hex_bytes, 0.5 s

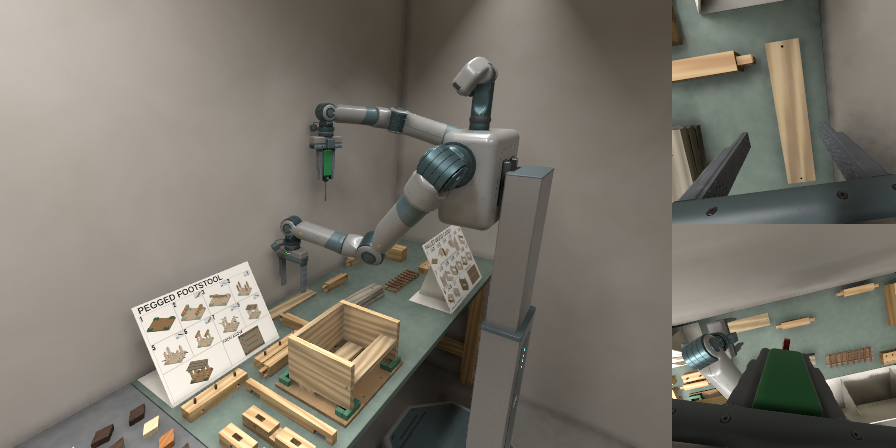R -41 303 1595, -1 100 0, 85 1 53, 42. L -169 727 1430, 0 100 -1, -80 0 60, 97. Base. Camera 823, 0 31 95, 100 -1 0

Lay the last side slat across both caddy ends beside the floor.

800800800800800800C0E7FA8049038017EC7F03D0800800800
